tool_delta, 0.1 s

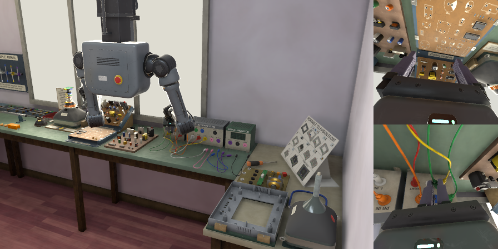R -108 799 2189, 0 85 52, -100 0 0, 13. L -635 703 2249, 16 92 36, -92 0 40, 94. Base. Camera 887, 0 33 95, 100 0 0

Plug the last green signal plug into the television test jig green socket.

R490489470503500505487 L500500500 B500500500
